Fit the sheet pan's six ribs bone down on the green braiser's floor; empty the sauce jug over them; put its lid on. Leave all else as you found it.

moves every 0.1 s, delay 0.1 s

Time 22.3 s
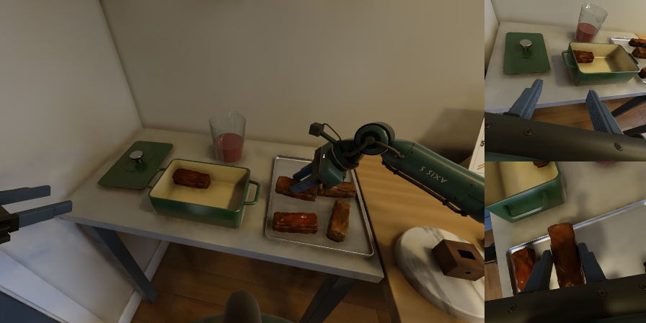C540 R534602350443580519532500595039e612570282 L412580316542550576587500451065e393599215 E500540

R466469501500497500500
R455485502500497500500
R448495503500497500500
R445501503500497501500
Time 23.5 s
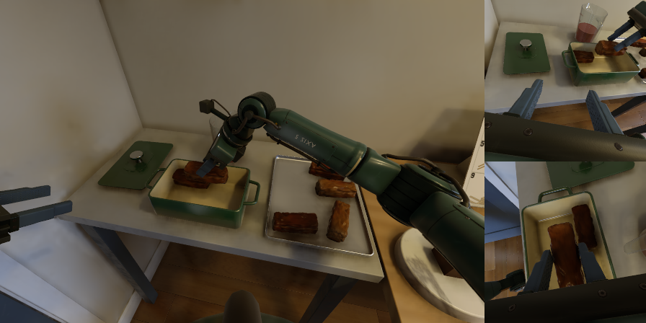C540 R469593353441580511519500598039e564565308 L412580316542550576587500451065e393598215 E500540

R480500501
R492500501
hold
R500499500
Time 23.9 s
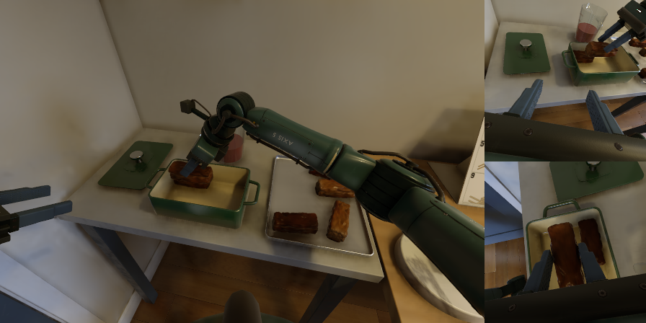C540 R464593354441580511518500598039e559565308 L412580316542550576587500451065e393599215 E500540

R500499500500499500500
hold
hold
R497504497496500501500
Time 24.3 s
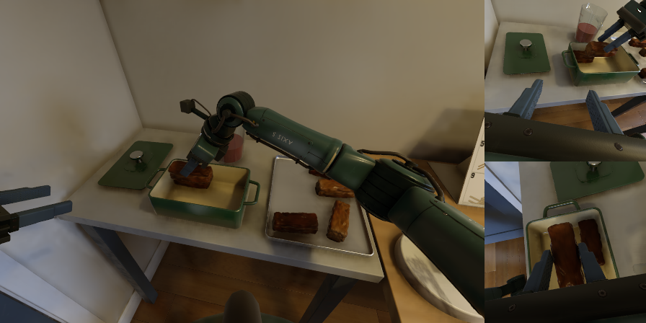C540 R464593354441580511518500598039e559564308 L412580316542550576587500451065e393599215 E500540

R493509494491500502500
R489513492486500503500
R487514491484500504500
R487515491484501503500
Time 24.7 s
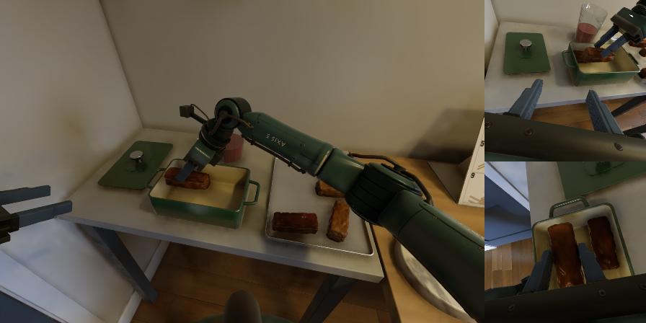C540 R460599350438578496517519597039e553567307 L412580316542550576587500451065e393599215 E500540

R488515491485501503500
R490516491487500503500
R492516493490500502500
R495515495494500501500
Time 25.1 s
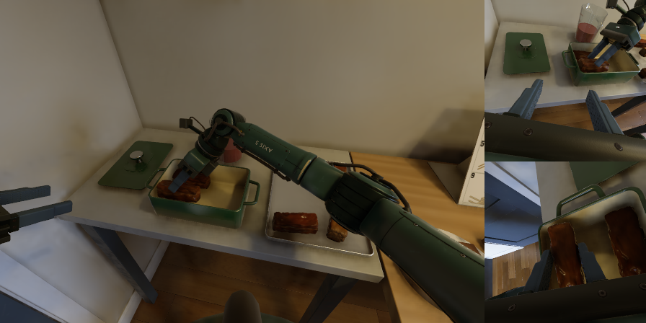C540 R455606347435573481517538591039e545570306 L412580316542550576587500451065e393598215 E500540

R497515496
R499513497
R500511497500500500500
hold
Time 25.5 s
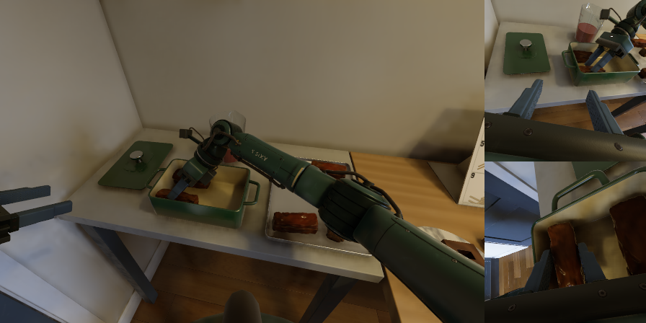C540 R454612345435573479517540590039e544572304 L412580316542550576587500451065e393599215 E500540

hold
R500499500
hold
R500500500500500500510
R500500500500500500507
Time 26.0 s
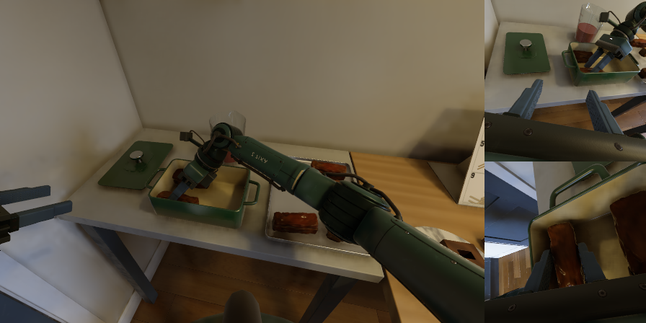C540 R454612345435573480517540590040e544573304 L412580316542550576587500451065e393599215 E500540

hold
hold
hold
hold
R500489500
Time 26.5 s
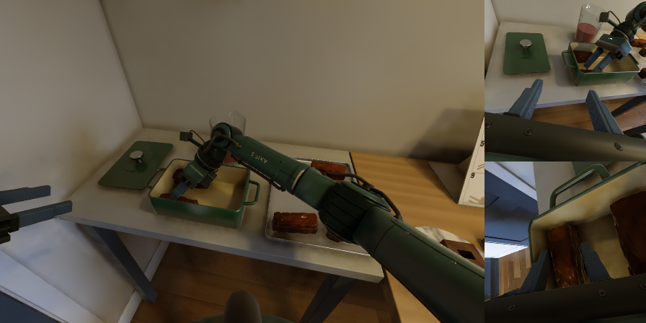C540 R454612345435573479517540590046e544573304 L412580316542550576587500451065e393599215 E500540

R500476500
R502463500
R507457499500500500503
R523467495503499499500e526496504
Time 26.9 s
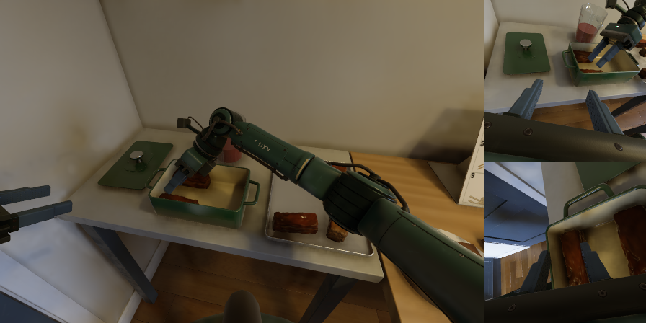C540 R456598345435573480517540590049e547567307 L412580316542550576587500451065e393599215 E500540

R539481492505498499503
R549494491507498499500
R553500490507498499500
R555503489507498499500
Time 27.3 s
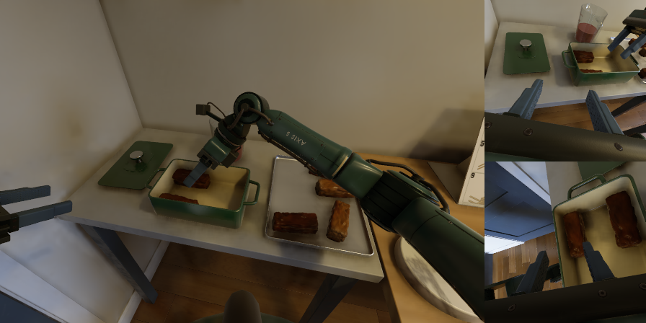C540 R472593342436575485515532594052e562569307 L412580316542550576587500451065e393599215 E500540

R554503489507497499505
R554503489507497499500
R554503489507498499503
R555503488507498499500
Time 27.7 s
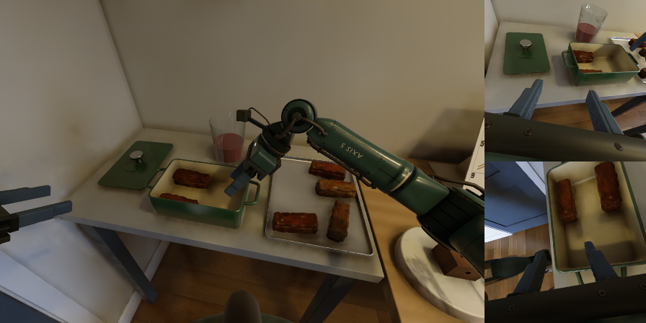C540 R495593337437578492513521597060e584572300 L412580316542550576587500451065e393599215 E500540

R554503489507497499503
R554503489507497498500
R554503489507498498500
R551502490507498499500
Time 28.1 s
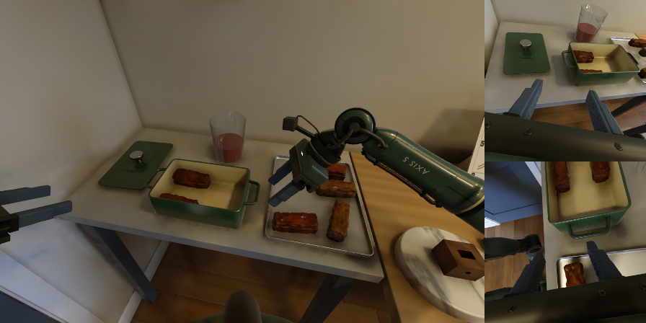C540 R522594332439579500510508599063e609571284 L412580316542550576587500451065e393599215 E500540

R545502491506498499503
R533502494504498499500
R521501496503499500500
R509501498
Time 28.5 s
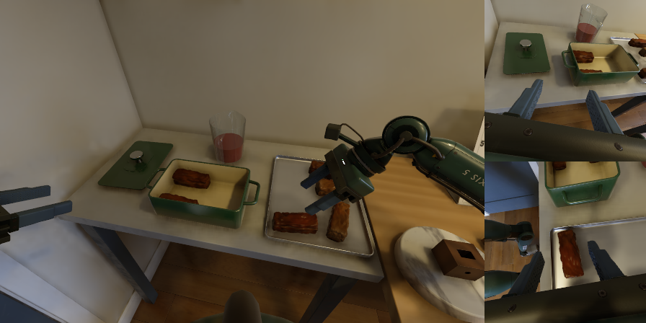C540 R537595329440580505508500600066e619568273 L412580316542550576587500451065e393599215 E500540

hold
R500500500
hold
R500501500
R496508501
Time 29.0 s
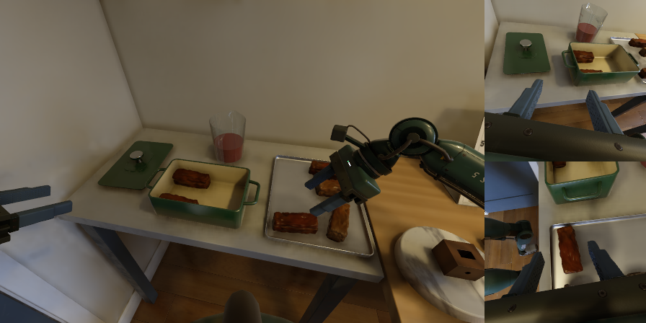C540 R537595329440580505508500600066e620568272 L412580316542550576587500451065e393599215 E500540

R491517501
R488526502500500499500
R487530502
R490527501
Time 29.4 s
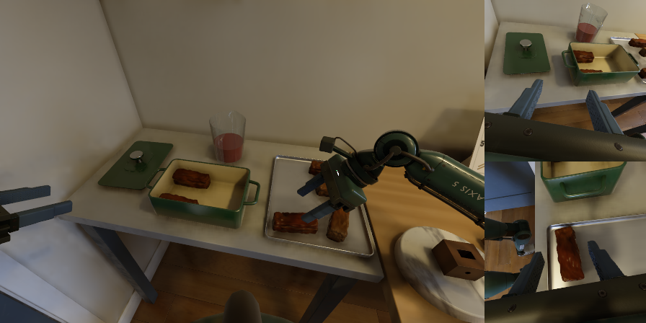C540 R533605330440580504508500600066e617572274 L412580316542550576587500451065e393598215 E500540

R494523500
R498517501
R499513500
R500507500
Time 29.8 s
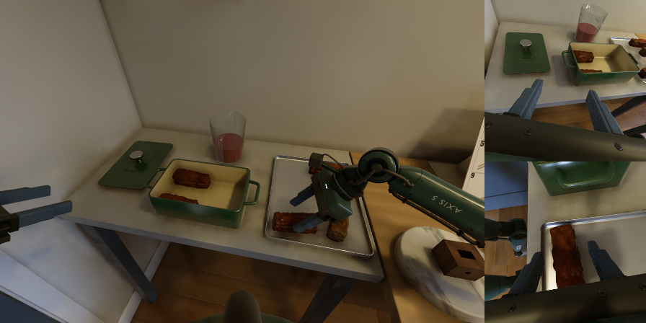C540 R531613330440580504508500600066e615575273 L412580316542550576587500451065e393599215 E500540

R500503500
hold
R500500500500500500460
R500499500500500500460
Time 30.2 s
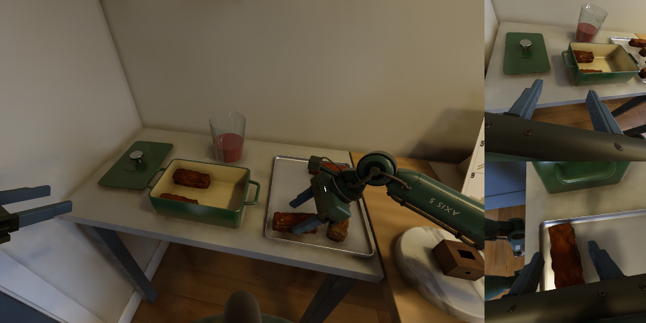C540 R531614330440580505508500600063e615576273 L412580316542550576587500451065e393599215 E500540

R500499500500500500460
R500500500500500500460
R500500500500500500460
R500500500500500500490
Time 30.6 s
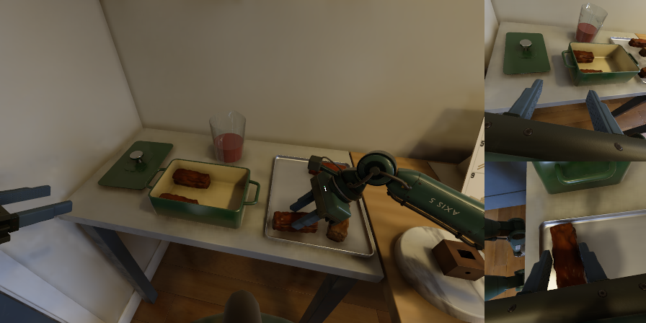C540 R531614330440580505508500600039e615576273 L412580316542550576587500451065e393599216 E500540

R500500500500500500490
R500500500500500500490
R500500500500500500490
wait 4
R500489500
R500476500
R499461501
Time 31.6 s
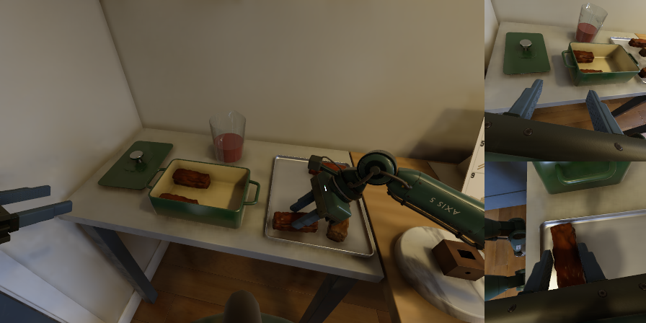C540 R531610330440580504508500600039e616574274 L412580316542550576587500451065e393599215 E500540

R496454501
R483459506500501500500
R468469512
R456485516500502500500
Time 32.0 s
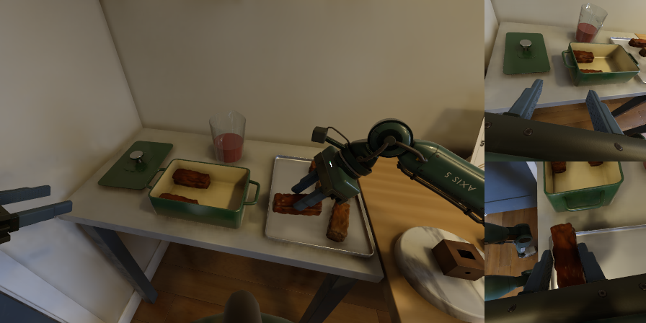C540 R526593332440580505509500600039e610570283 L412580316542550576587500451065e393599216 E500540

R451496518500503500500
R449501519
R448502519501502501500
R448502519501503501500
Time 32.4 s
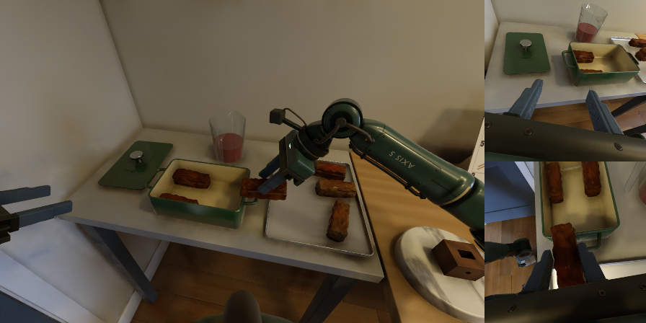C540 R505591339441580506511501599039e593571296 L412580316542550576587500451065e393598215 E500540

R448502519501503500500
R448501519501503500500
R449501519501503501500
R451502518
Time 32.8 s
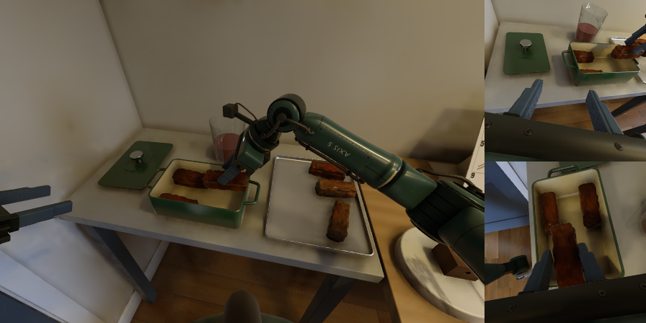C540 R482592347441580509515500599039e573569305 L412580316542550576587500451065e393598215 E500540

R457502516500502501500
R468501512
R480500508501502500500
R491501504501501500500
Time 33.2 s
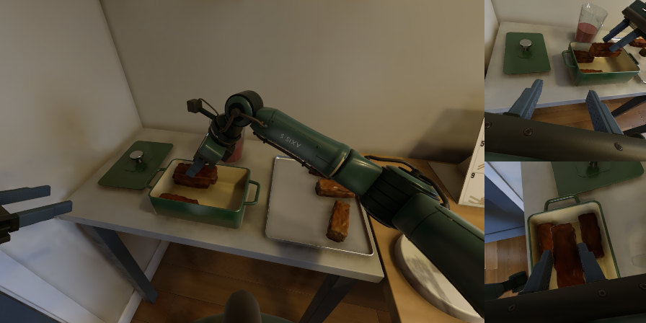C540 R465593353441580510518501598039e558567308 L412580316542550576587500451065e393598215 E500540

hold
hold
hold
R494506502
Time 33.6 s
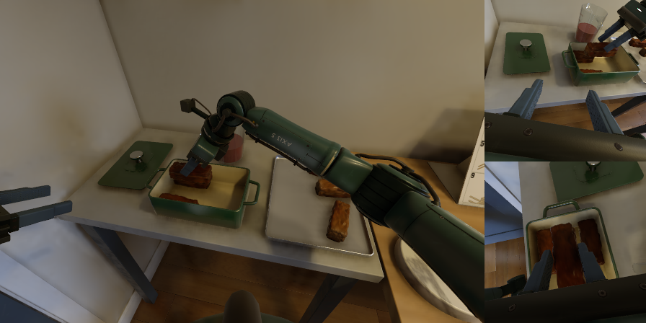C540 R464593354441580511518500598039e558567308 L412580316542550576587500451065e393598215 E500540

R487513503
R483519502
R485520502
R490519502
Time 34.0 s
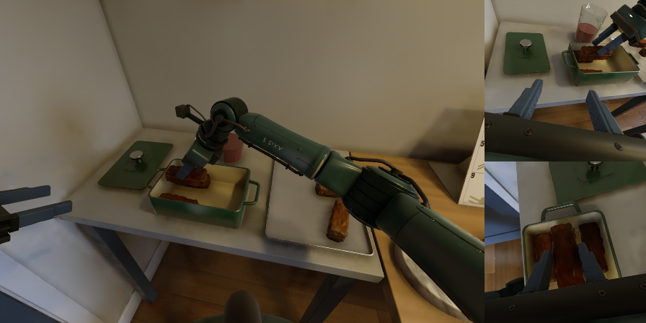C540 R459598355441580511518500598039e553568307 L412580316542550576587500451065e393599215 E500540

R495517502
R498516501
R499516500500500501500
R500514499
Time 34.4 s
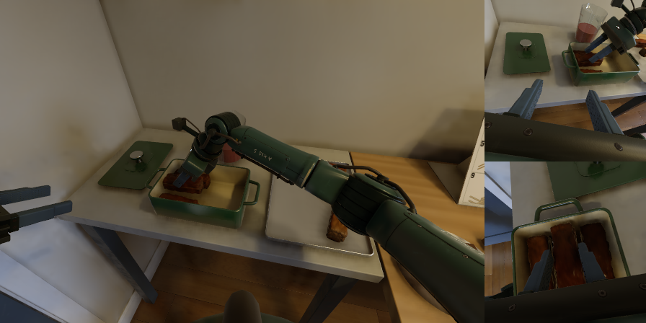C540 R456607355441580511518500598039e549571305 L412580316542550576587500451065e393598215 E500540

R501511500
R501506500
R500502500
hold
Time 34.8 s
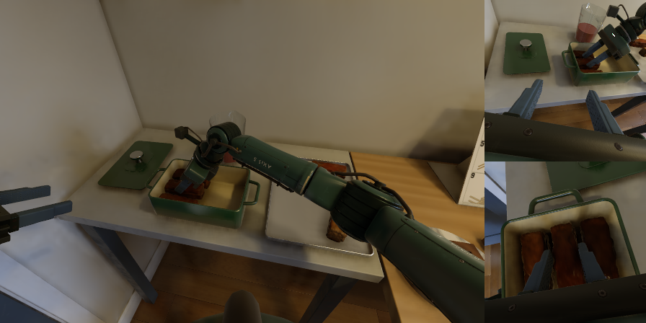C540 R457611355440580511518500598039e550573305 L412580316542550576587500451065e393598215 E500540

hold
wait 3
R500498499
hold
R500499500
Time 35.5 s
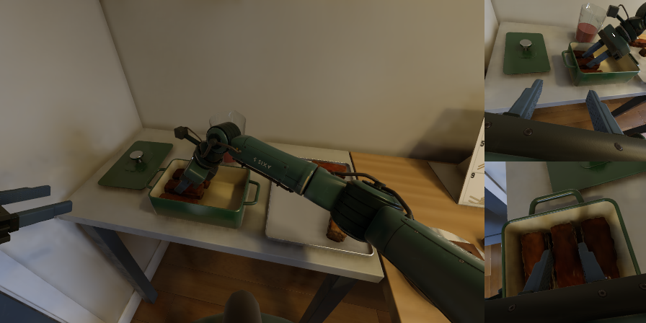C540 R456611355440580511518500598039e550573305 L412580316542550576587500451065e393599215 E500540

hold
hold
R500500500500500500510
R500500500500500500506
hold
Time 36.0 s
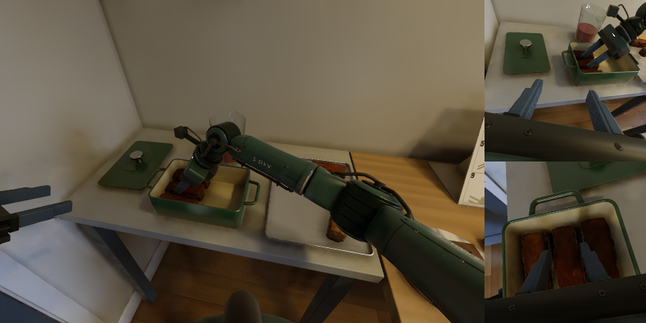C540 R456611355440580511518500598048e549573305 L412580316542550576587500451065e393599215 E500540

hold
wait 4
R500501500
hold
hold
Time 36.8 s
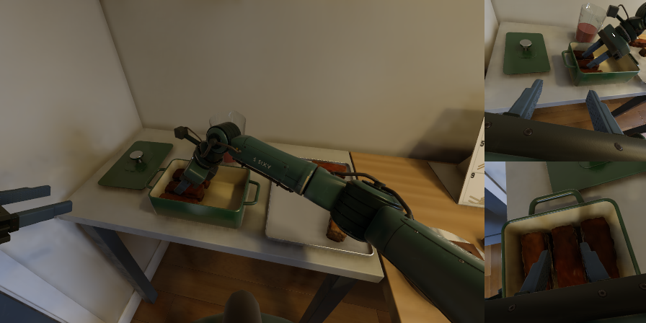C540 R456611355440580511518500598045e549573305 L412580316542550576587500451065e393599215 E500540

R500500500
hold
R500498500
R500489500
R501478500
R501466500
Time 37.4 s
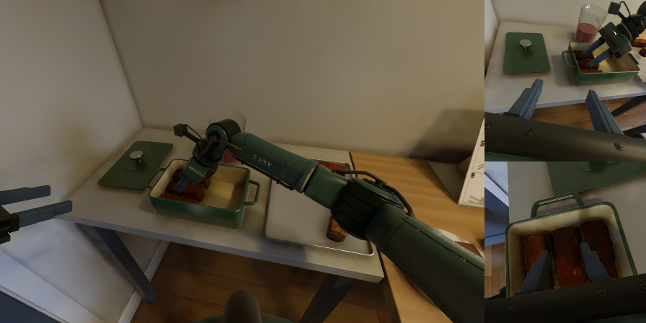C540 R457606355440580511518500598045e550571306 L412580316542550576587500451065e393599215 E500540

R505458500500500500503
R519465500500500499500
R535478500500499498500e527496502
R547491501500499497500
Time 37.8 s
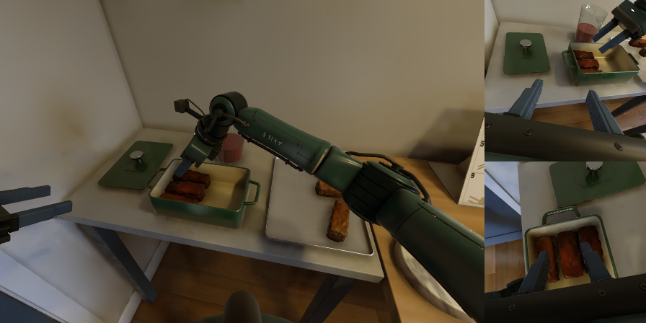C540 R462593355441580511518500598048e554565308 L412580316542550576587500451065e393599216 E500540

R552499501499499497503
R553503501499498498500
R553503501499498498503
R555503500499499497500
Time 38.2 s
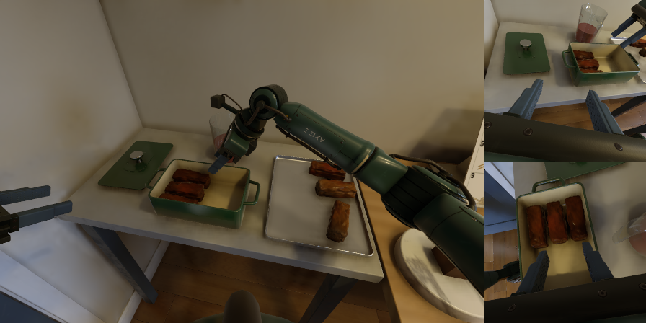C540 R484592356444582510516500599054e570567307 L412580316542550576587500451065e393599215 E500540

R553503500499499497500
R552503501500498497500
R553503501500498497504
R554502501499499497500
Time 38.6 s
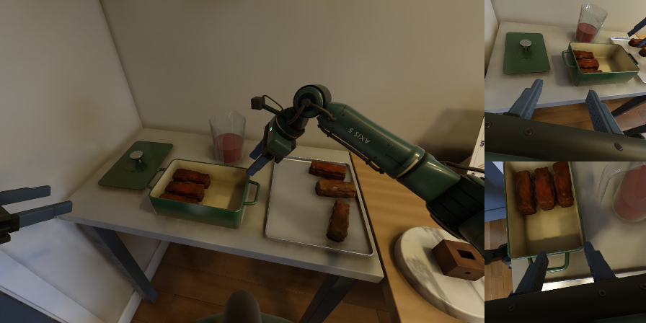C540 R511593356448585508514499599058e590567300 L412580316542550576587500451065e393599215 E500540

R553502501499499497500
R552503501499499497500
R553503501499499498504
R553502501500498498500
